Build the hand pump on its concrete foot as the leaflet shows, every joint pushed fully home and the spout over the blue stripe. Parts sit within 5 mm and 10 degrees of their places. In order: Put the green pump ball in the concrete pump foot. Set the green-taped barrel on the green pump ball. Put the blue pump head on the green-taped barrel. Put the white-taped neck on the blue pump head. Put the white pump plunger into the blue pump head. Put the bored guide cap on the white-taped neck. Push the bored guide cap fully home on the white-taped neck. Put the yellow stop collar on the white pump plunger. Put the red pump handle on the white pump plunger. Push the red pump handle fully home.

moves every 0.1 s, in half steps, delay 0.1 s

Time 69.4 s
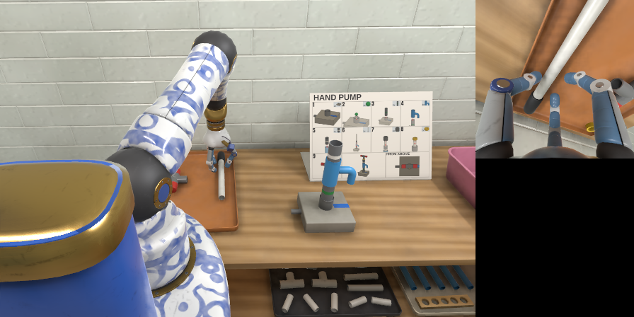C533 R478666487499600502400500494040t500468647i523513646m477513646e485552422

R500520500
R500510500
hold
hold
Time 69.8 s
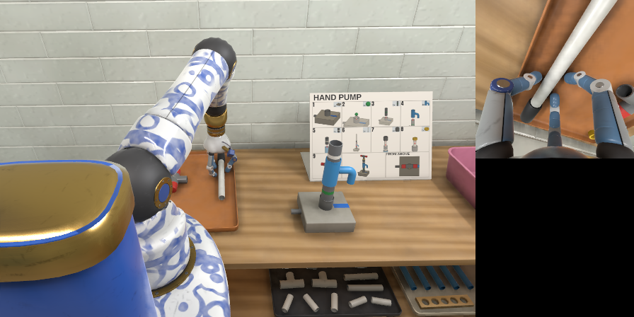C533 R478669487500600502400500494040t500468647i523513646m477513646e485554423

hold
Rt500513502
hold
Rt500515500
Rt500517497
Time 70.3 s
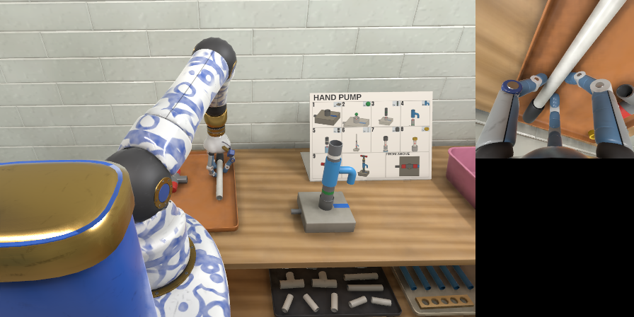C533 R478669487500600502400500494033t500480649i523513647m477514646e485554423

Rt500518496
Rt500519494i500498500m500498500
Rt500522491i500494500m500494500
Rt500521488i500489499m500489499
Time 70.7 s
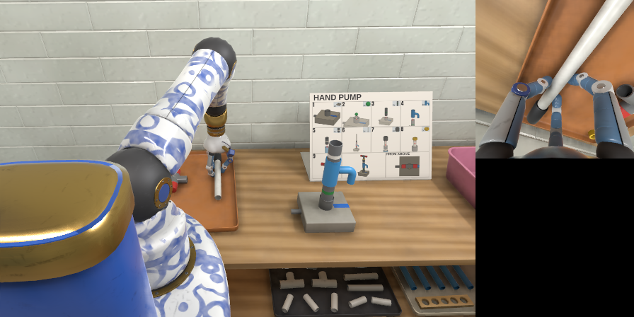C533 R478669487500600502400500494031t500489649i523519647m477519647e485554423

Rt500518487i499483497m500483498
Rt500513489i497481495m503481496
hold
hold
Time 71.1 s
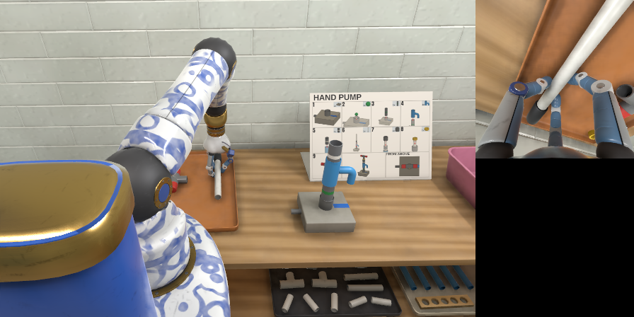C533 R478669487500600502400500494030t500486647i523515647m477515647e485554423

R500478500500502500500
R496456497503506501500
R481436489511522504500
R467428483521542505500
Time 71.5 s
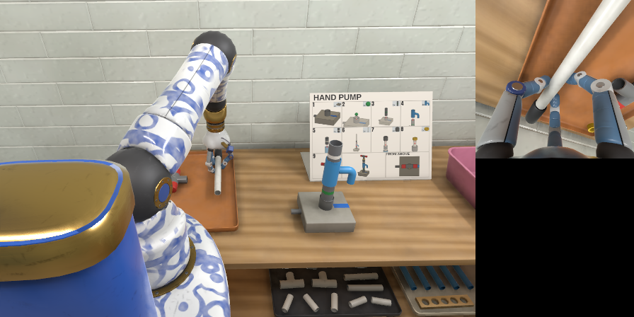C533 R477661486499600506400499501030t500484647i523513646m477513647e484546420

R459440480525552510500
R458460483524554512500
R461476488524552517500
R462484495525552519500
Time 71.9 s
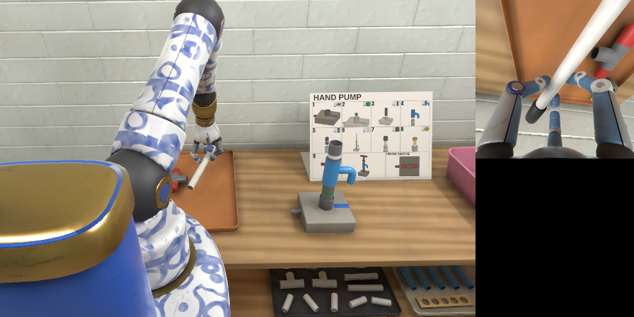C533 R468652483496597525408486538030t500484647i523513646m477513647e477530413

R462488501524552521500
R462488505523552524500
R469486509524550526500
R471484510525548528500
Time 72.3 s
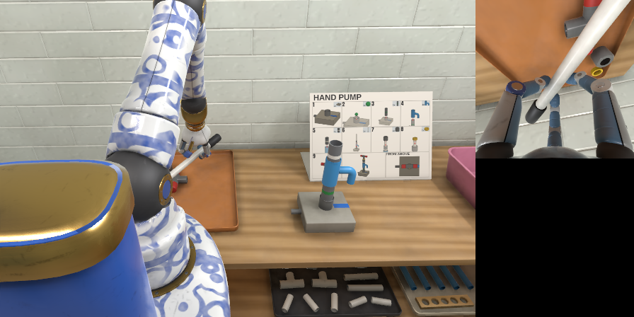C533 R460649484493590543433464564030t500484647i523513646m477513647e470525411

R475482513524546530500
R479480515523546533500
R483478515522544536500
R488476515522542538500
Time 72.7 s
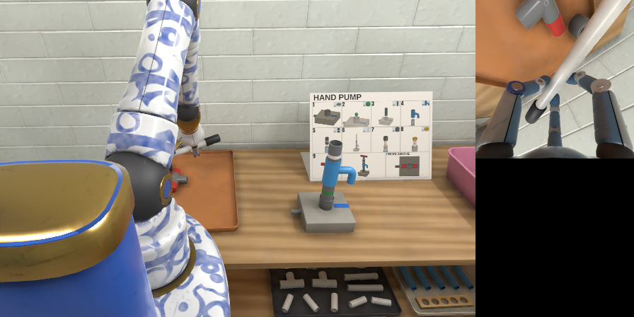C533 R456645488491580559464442573030t500484647i523513646m477513647e469524411

R493474513522540540500
R498470510522538540500
R504468507522536543500
R510468506523534546500
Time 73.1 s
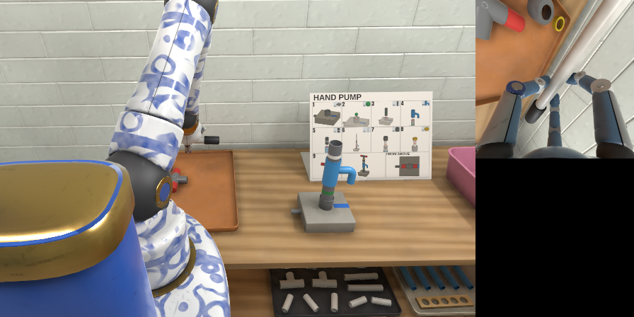C533 R454639491489567573505427568030t500484647i523513646m477513647e477525409

R514468502522532547500
R519470497522528549500
R525472492522526552500
R530476489522524552500
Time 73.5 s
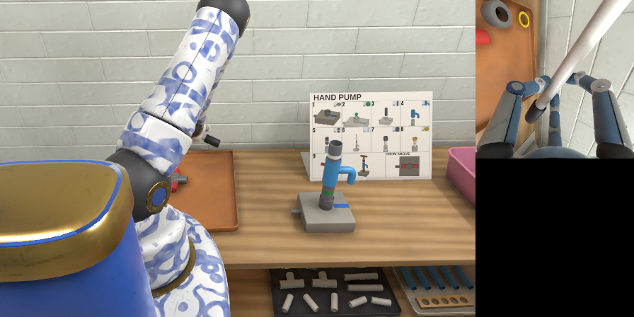C533 R458631491486549586550428549030t500484647i523513646m477513647e496531405

R534478483522524554500
R537484479522520554500
R543494474521516555500e601582456
R546504470521514555500
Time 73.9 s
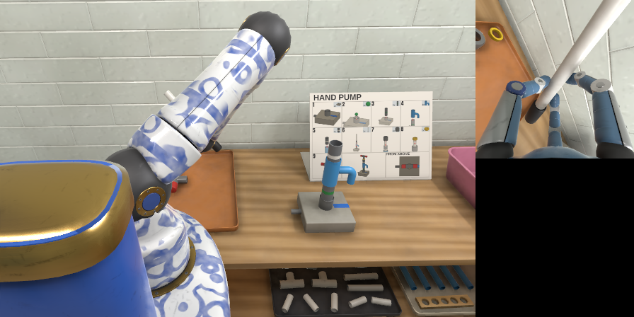C533 R466626487485530594581449529030t500484647i523513646m477513647e515542398

R549518464522512558500
R548532462522508556500
R549554464520506553500
R544568467517504547500
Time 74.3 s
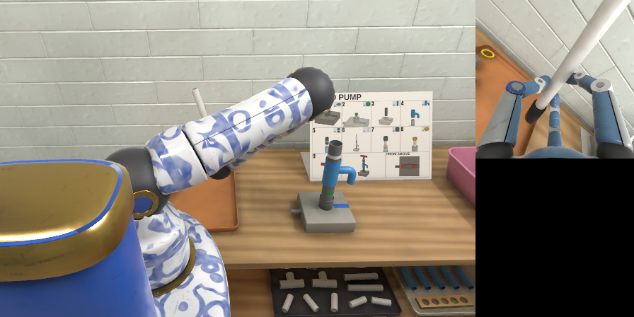C533 R476630481485513598596479518030t500484647i523513646m477513647e529560388

R530562476513502534500
R517544485508500521500
R506524495503498510500
hold
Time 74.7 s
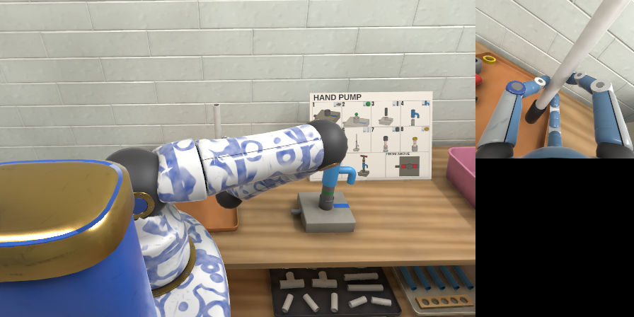C533 R481641477484501599599500516030t500484647i523513646m477513647e536582379

R500502500
hold
hold
R503508501
R504516500499500498500
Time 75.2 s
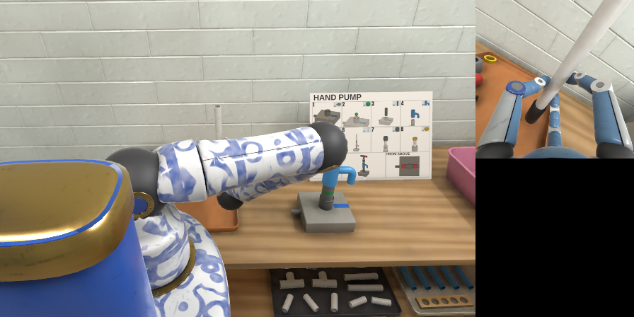C533 R482642477484502599599500516030t500484647i523513646m477513647e536583379

R504522500
R504526500
R503520501
R500512500
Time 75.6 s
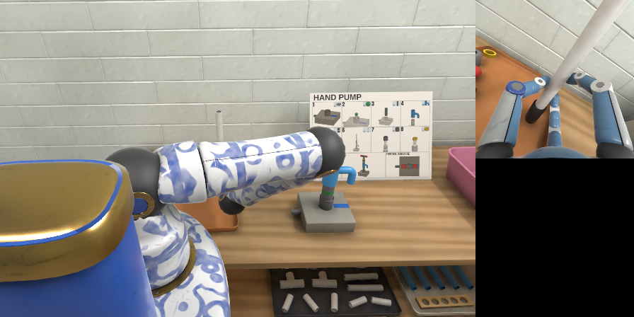C533 R483646477484502599599500516029t500484647i523513646m477513647e535586379

R499506498
hold
hold
Rt500485500i511507500m488507500
Rt500490496i510506499m489506499
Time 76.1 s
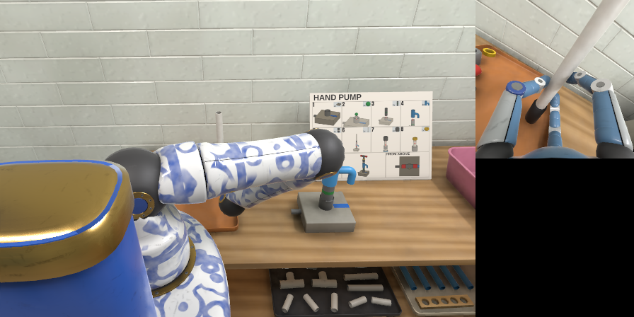C533 R483647477484502599599500516032t500482647i525513646m477513646e535586379

R500504500t500490496i510507499
Rt500484499i510507500m489507500
Rt500483502i505503501m494504501
Rt500488503i501501502m497502501
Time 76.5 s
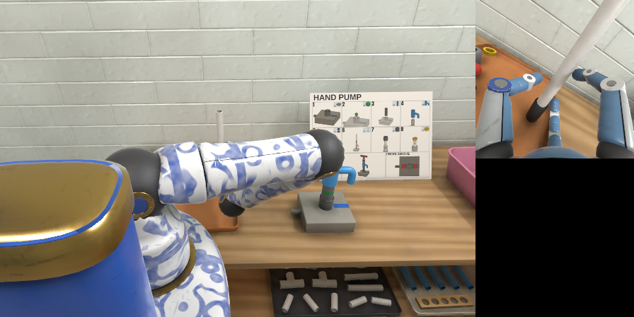C533 R483647477484502599599500516066t500462645i537521646m463521646e535586379

Rt500496502i499500501m501500501
Rm502499500
Rt500501500i499500500
hold
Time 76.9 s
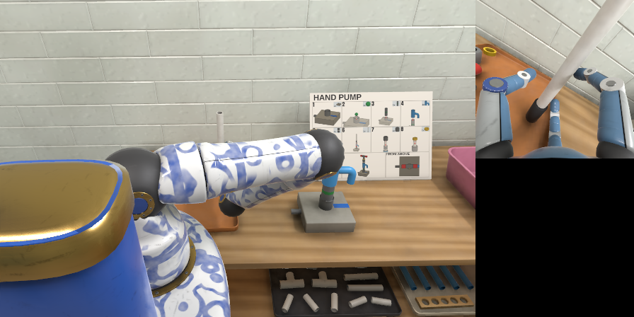C533 R483647477484502599599500516067t500458647i537521647m464521647e535586379

hold
hold
R504478500496500500500t500505500i496497500m504497500
R512454501486500498500
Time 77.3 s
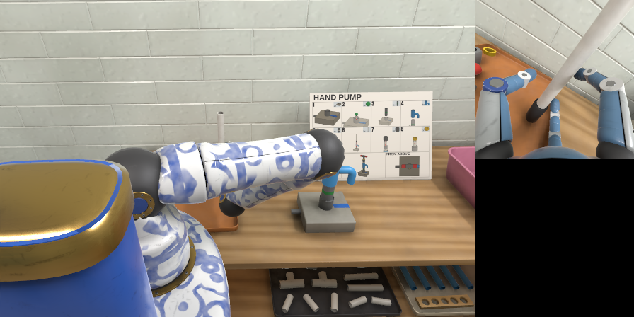C533 R483647477484502599599500516066t500459647i536521647m464521647e535586379

R514424502469500496500t500505500i496497500m504497500
R511408504454500494500t500505500i495498500m505498500
R504406503442500491500t500504499i495498499m505498499
R498420501439500490500t500512496i485492495m515492495
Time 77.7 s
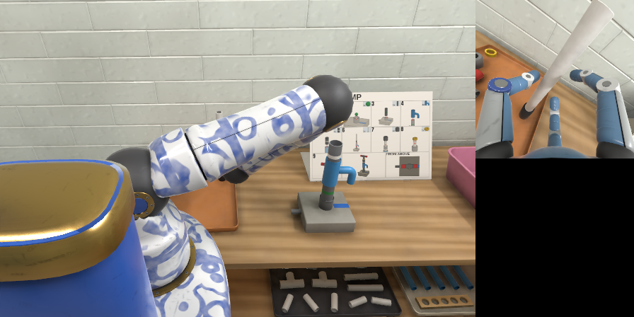C533 R485630477485533593599500516052t500466646i530517647m471517647e530547378

R497432504437500491500t500502499i497498499m503498499
R496442506437500491500t500498501i502501501m497501501
R493448508436500492500
R493454508437500491500
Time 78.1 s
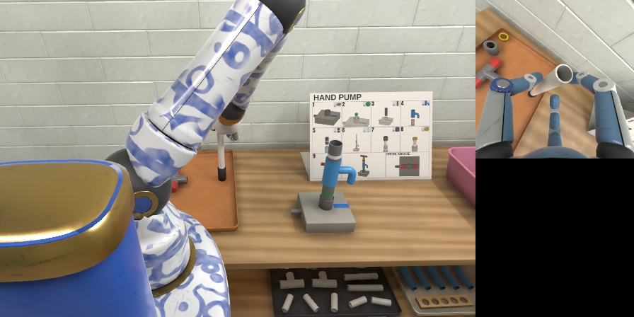C533 R485620477488567573599500517045t500469646i526515646m474515646e510520379

R492456511437500491500
R493462513437500491500e395482553
R494472510441502489500e436510559
R497482508447502488500
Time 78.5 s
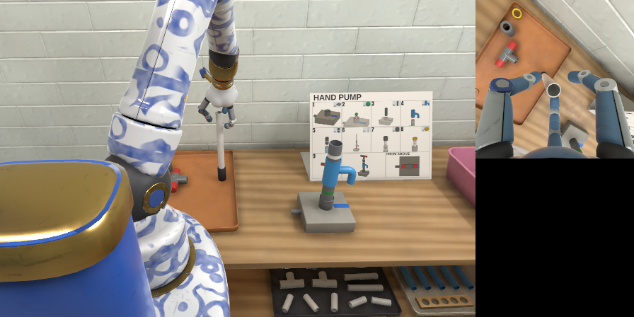C533 R483613478493594533599502516049t500468646i528516646m471516646e481509389

R499490507459500489500
R500498504472500494500
hold
hold
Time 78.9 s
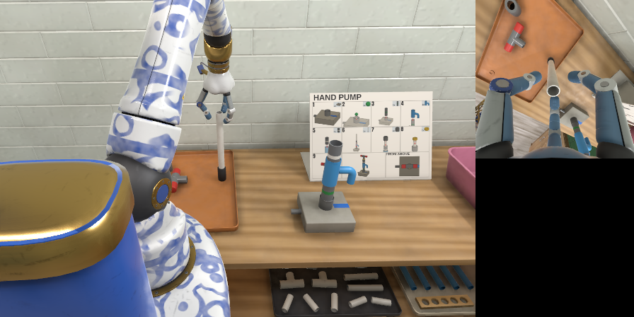C533 R482611478497599512599501516049t500468646i528516646m471516646e478514397

R500500500499500498500
hold
R501500502
Rt500502500i498499500m502499500
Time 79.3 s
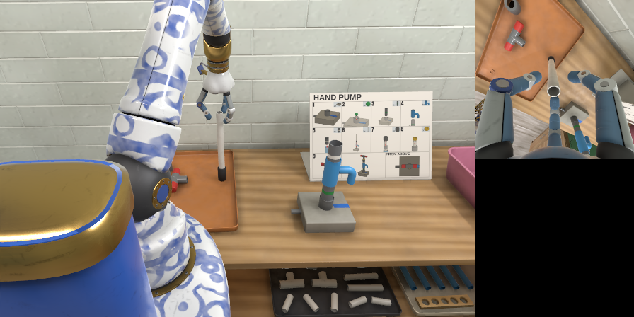C533 R482611478498599512599500516049t500468646i528516646m471516646e478514397

R501502497t500504500i496498500m504498500
R502504495t500504500
R504504494t500504500i496498500m504498500
R502504495i497498499m503498499
R500504496t500511496i486492494m514492494
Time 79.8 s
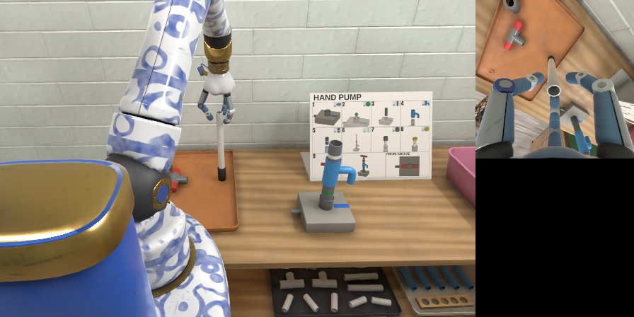C533 R483612477498599512599500516039t500473646i524514646m476514646e478513397

Rt500501500i499499500m501499500
Rt500507498i491495497m509495497
Rt500496502i506503503m495503503
Rt500499501i502501502m498501502
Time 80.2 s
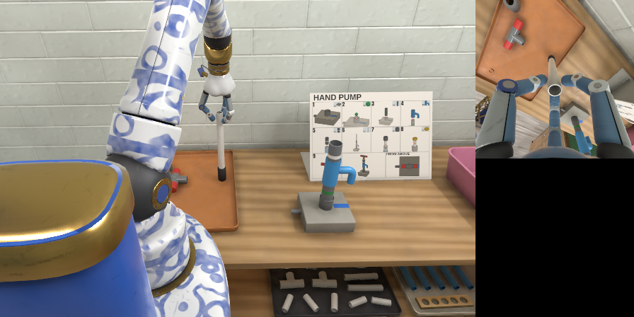C533 R483613477498599512599500516023t500479645i516510644m483509644e478513397

Rt500501502i501500503m499501503
Rt500503501m502499501
Rt500504500i496498500m504498500
Rt500505500i495497500m504498500
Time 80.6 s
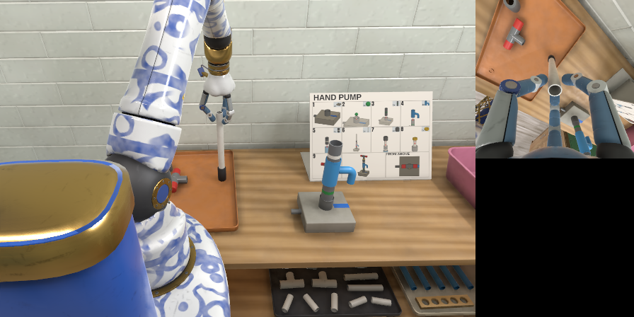C533 R483613477498599512599500516025t500479647i518510647m482510647e478513397

Rt500505500i495497500m504498500
Rt500505500i495497500m504498500
Rt500499500i500500499m504497500
Rt500506497i492495496m506496497
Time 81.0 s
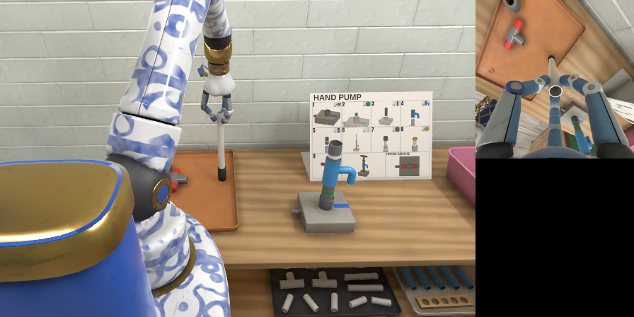C533 R483612477498599512599500516018t500482647i515509647m486508647e478513397

Rt500518491i478487486m520489487
Rt500524487i471483480m525486481
Ri473483480
Rt500521488m523487483
Ri474482480m523488484
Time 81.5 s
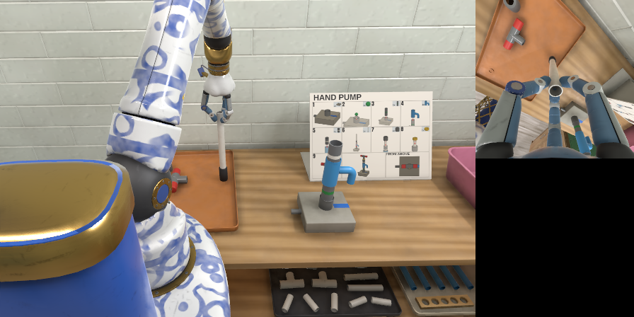C533 R483613477498599512599500516014t500485646i513509647m488506645e478513397

hold
hold
R500482500
R502460499
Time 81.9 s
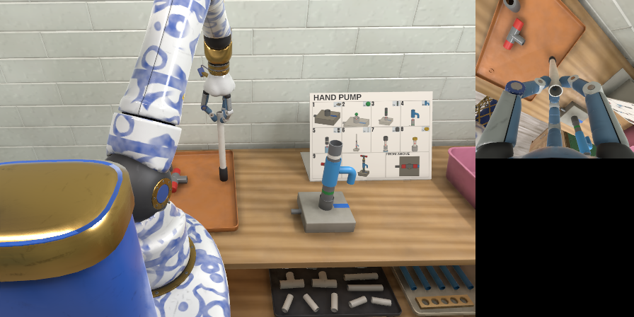C533 R483612476498599512599500516014t500485646i513509647m488506645e478513396

R509430491502504499500i474481480m524489484
R518406482502508499500
R530392471501514497500t500523487i472480478m525488483
R542392463503516496500t500525484i469478474m528486479
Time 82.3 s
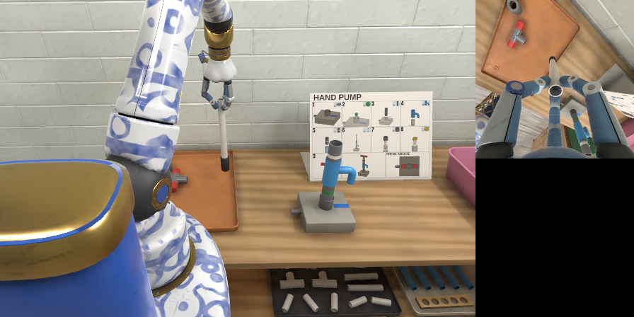C533 R485596474499599513599499512014t500485646i514509647m488507645e475507388

R550394457504522496500t500528482i467477471m530484476
R556402452506526495500t500529481i465476469m531483474
R563408446507530492500i465476468
R567414442508534494500m531484474
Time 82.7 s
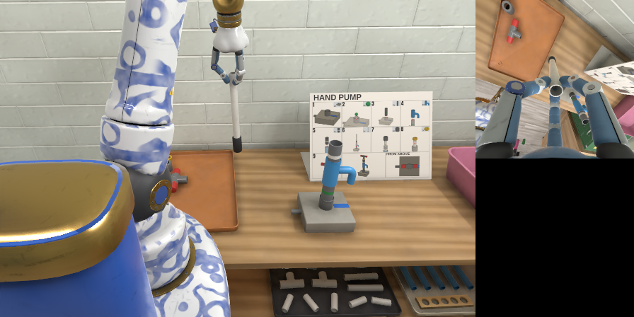C533 R497575465506598518600495495013t500485646i514509647m489506645e472500375

R571422435510538493500
R574428429514542493500
R577436426514542493500
R579442425515542495500i466475469m531485475
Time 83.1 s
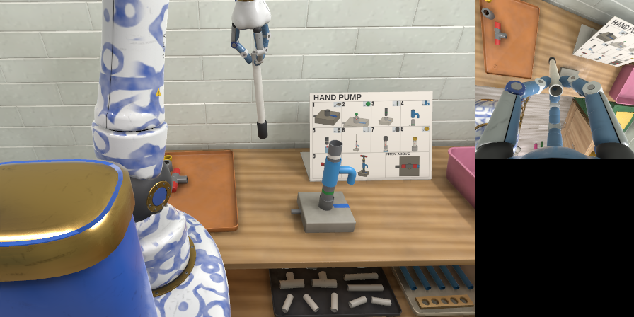C533 R510560453515596523595493470013t500485646i514509647m489506645e468496365

R581452426517540494500
R585460419517538494500
R587470418515532495500
R585480424513526498500
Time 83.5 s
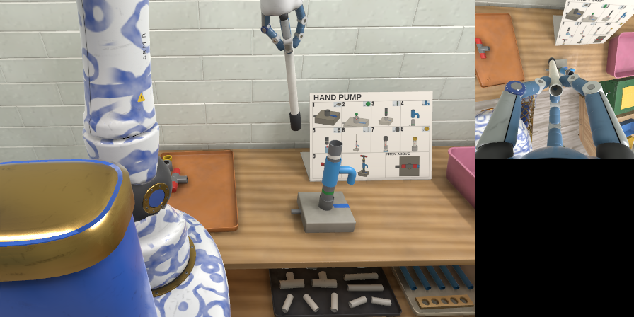C533 R528549437526592529582495443013t500485646i514508647m489507645e463494354

R574490434510520497500t501526483i467477471m527486479
R558500446507514496500t501521488i473480479m521489486
R537504461504510498500t501521488i473481479m520489487
R524506477502506499500t501521488i471480478
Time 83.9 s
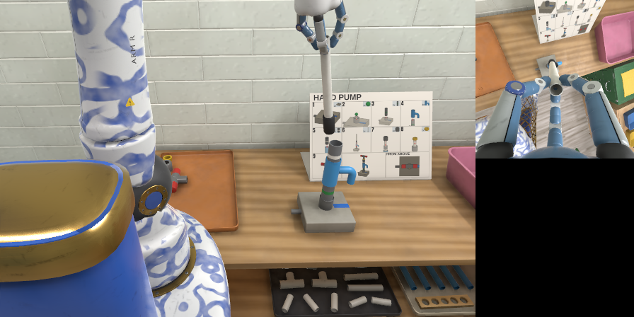C533 R545547422532589532572499431014t500485646i516508647m490507645e462494350

R511504490t501521488
hold
hold
hold
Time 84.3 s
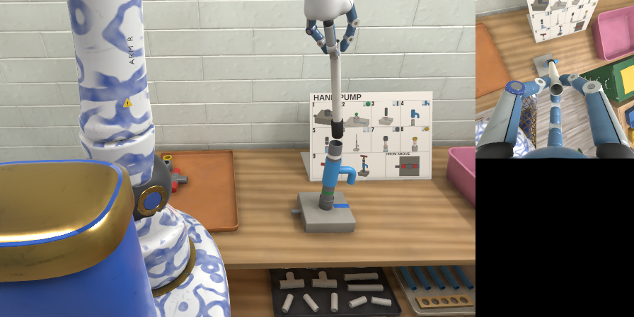C533 R547548420532589532571500429014t500485646i516508647m490507645e462494350

R504502503
R506504504
R509510504
R507514505t501521488i470481477m519489487
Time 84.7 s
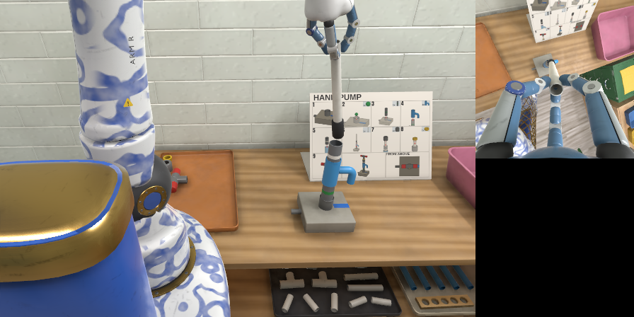C533 R547549421532589532571499430014t500485646i516508647m490507645e463494351

R503518501t501521488
R496518497t501521488m518488488
R491512491t501521488
R486506489t502521488
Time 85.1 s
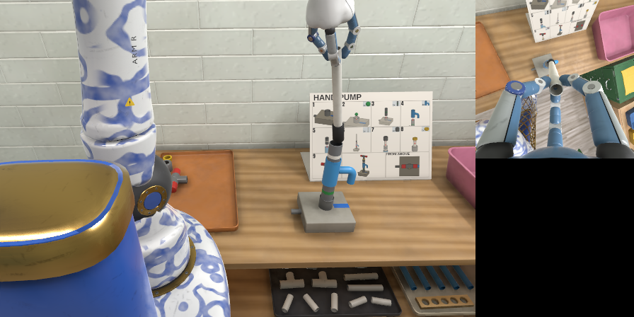C533 R548552421532589532571499430014t500485646i515508647m490507645e463494351

R488502490t502521488i470480476m519489488
R492502493t502521488
R496502497t502521488
Rt502521488
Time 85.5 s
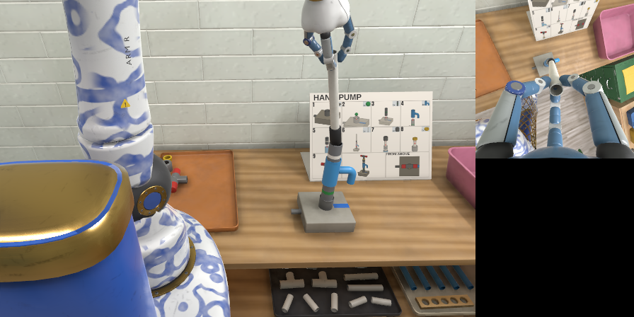C533 R546553419532589532571499430014t500485646i515508647m489507645e461494349

Rt502521488
Rt502521488m518489488
R503498501t502521488
R508496507497500504500t502521488i469480475
R519494515493500508500t502521488
R530494525488500515500t502521488
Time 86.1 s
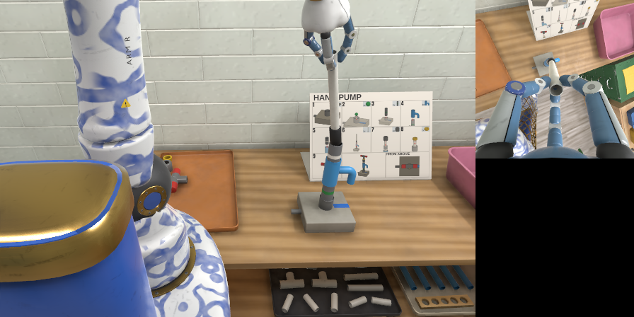C533 R546553420531590531571500430014t500485646i515508647m489507645e464494352

R539494534485500519500t502521488
R544498538483500520500t502523487i468479473m520489487
R543508537485500519500t502525484i465477469m523487484e587536566
R539522532487500518500t502528482i463476465m526485481e577538555
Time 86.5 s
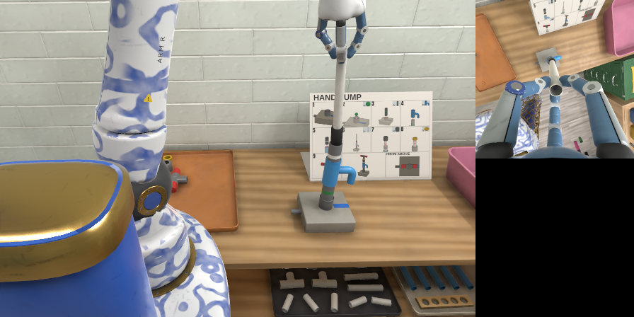C533 R553552426520596521571501429014t500485646i514509647m489507645e476498363

R532536524489500514500t502529481i462476463m527484479e561534545
R517546516t502529481i462476464m527485479e530518523
R504550504t502529481i464476466
R499560498t502529481
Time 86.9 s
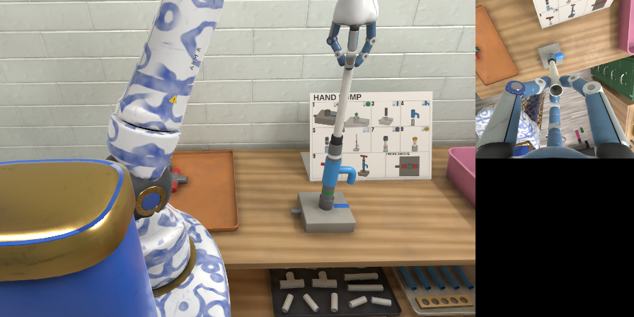C533 R560560431510599513571502429013t500485646i514509647m489506645e489504373

R499570498t502529481m527486480
R500578500501500497500t502529481
R499580498t502529481
R499578498t502529481
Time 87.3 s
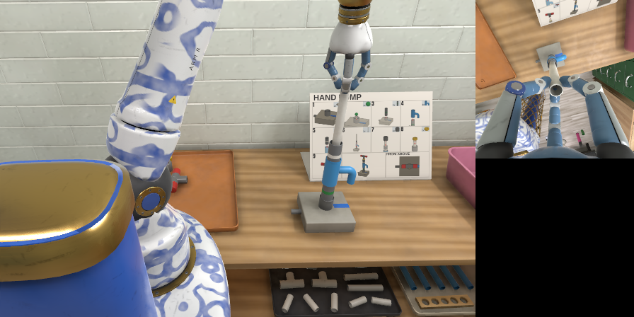C533 R559576431511598513571502429013t500485646i514509647m489506645e489504373

R499578498502500499500t502529481
R502572499t502529481i464475466
R501568497501500497500t502529481m527486481
R499558498t502529481
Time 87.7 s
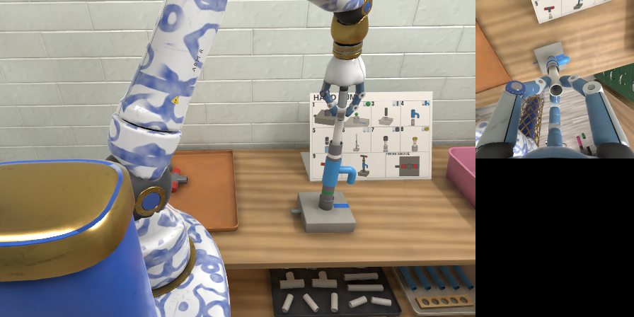C533 R559592430511598514571502429013t500485646i514509647m489506645e491506375

R499544498t502529481m526486481
R500530500502500499500t502529481
R500518500t502524485i469477473m520490487
R500508500t502521488i473479478m516493491
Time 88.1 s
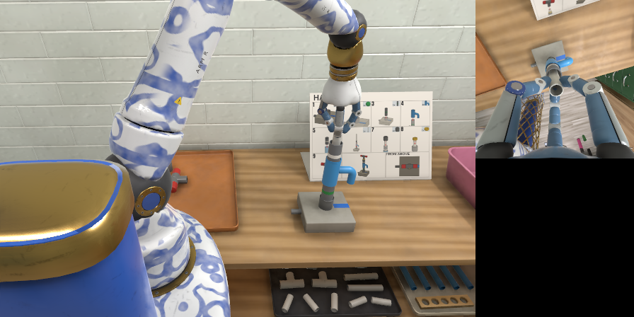C533 R559601430512598514571502429013t500485646i514509647m489506645e492507376

Rt502521488i471478475
Rt502521488i469477473
Rt502521488
Rt502516491i475482481m513494493
Rt501506497i491493495m505498498
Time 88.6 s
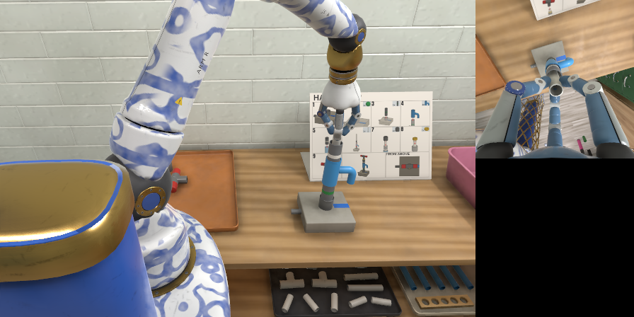C533 R559602430512598514571502429014t500485646i514509647m488507645e493507376

Rt500499500i501500500m499500500
Rt500499500i501501500m499501500
Rt500499500i501501500m499501500
Rt500498500i501501500m498501500
Rt500495499i505502499m495503500
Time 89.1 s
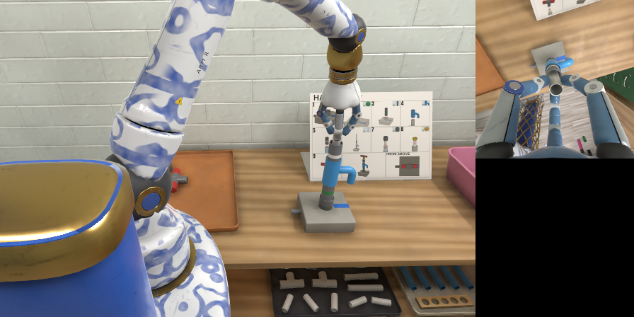C533 R559602430512598515571502429019t500482646i516511647m486508646e493507376

Rt500489500i510505499m489506501
Rt500486500i512506499m486508500
Ri509505500m489506501
hold
